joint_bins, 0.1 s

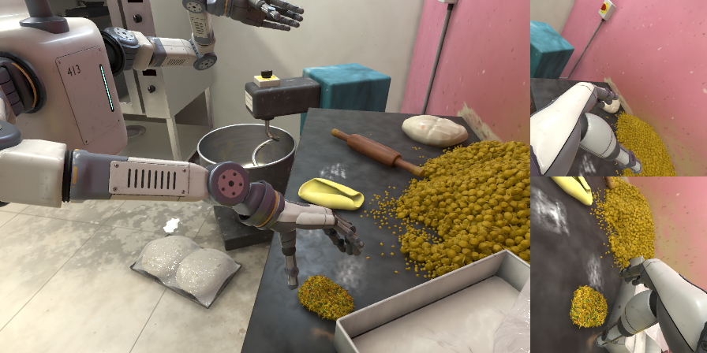R joints 93 48 -111 85 -118 25 -172, 605 -199 880, 38 -20 -90, 70 70 14, 96, tips 15 -9 124, 21 102 125, 4 103 125, -13 104 122, -28 102 104. L joints 57 63 -19 136 33 -98 135, 474 272 1202, 90 -34 -26, -34 -94 5, 96, tips 15 12 123, 21 -106 124, 4 -106 125, -13 -107 122, -28 -104 102. Torso joints 528. Camera 600 -588 1285, -18 83 -53, 98 21 -1

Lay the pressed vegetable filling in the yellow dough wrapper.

130 123 119 124 125 123 128 255 128 128 128 128 128 128 128 128 128 128 128 128 128 128 128 129 128 128 128 128 127 128 255 128 128 128 128 128 128 128 128 128 128 128 128 128 128 128 127
